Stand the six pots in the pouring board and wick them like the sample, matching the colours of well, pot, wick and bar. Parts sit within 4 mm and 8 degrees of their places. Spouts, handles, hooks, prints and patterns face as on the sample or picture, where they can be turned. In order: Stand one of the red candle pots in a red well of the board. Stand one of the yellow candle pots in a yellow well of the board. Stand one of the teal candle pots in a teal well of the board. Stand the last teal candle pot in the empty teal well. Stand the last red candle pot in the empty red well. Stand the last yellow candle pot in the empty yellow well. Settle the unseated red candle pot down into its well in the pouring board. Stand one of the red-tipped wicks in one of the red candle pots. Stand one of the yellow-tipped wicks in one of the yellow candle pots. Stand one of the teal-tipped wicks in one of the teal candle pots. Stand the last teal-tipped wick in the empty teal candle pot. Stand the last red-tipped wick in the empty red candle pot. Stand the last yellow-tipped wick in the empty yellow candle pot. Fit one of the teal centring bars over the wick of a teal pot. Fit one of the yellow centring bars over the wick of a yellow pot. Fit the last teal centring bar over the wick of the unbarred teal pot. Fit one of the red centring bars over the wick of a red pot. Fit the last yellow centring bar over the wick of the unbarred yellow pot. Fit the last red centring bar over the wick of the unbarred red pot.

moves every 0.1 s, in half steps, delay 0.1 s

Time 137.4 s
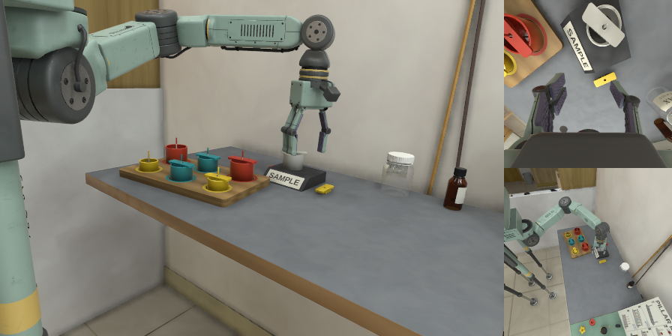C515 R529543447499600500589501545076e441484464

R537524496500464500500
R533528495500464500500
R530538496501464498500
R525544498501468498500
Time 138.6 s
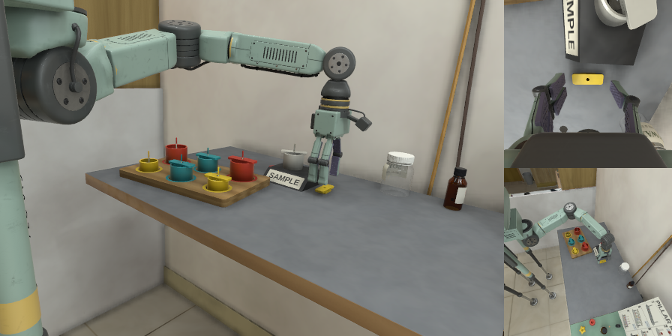C515 R541557446500600500560500580076e453489462

R498530499
R501522498
R501516498
R500512500500500500479
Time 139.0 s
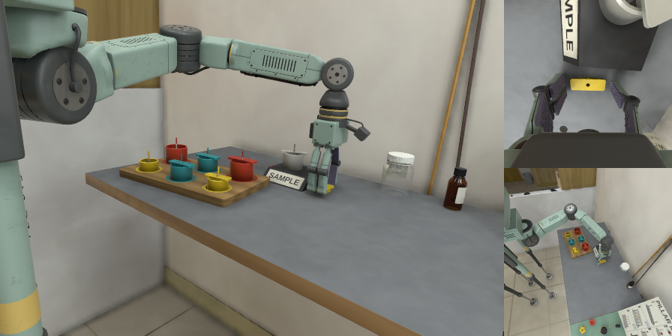C515 R541563446500600500559500581076e453492462

R499506502500502500500
R500500500500506500500
hold
R500500500
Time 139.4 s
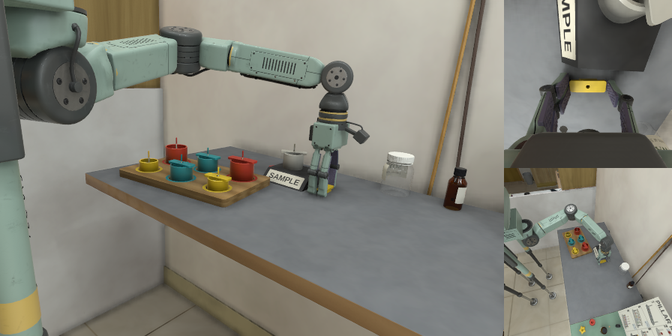C515 R541564446500600500561500579060e453492462

hold
hold
R500500500500500500494
hold
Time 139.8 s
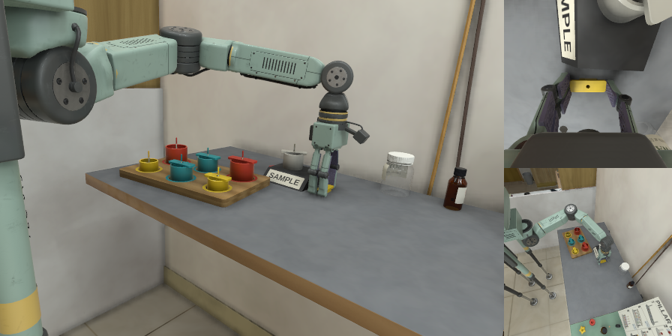C515 R541564446500600500561500579059e453492462

hold
R500482500
R497460501500498500500
R490434502500490500500
R482420501500484500500
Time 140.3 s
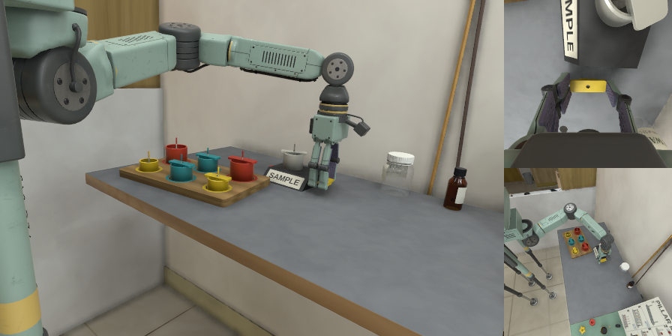C515 R541558446500600500560500580059e452490462

R466418503499474502500
R451428507499466502500
R440444509500464500500e441474511
R433460508500464500500e437500519
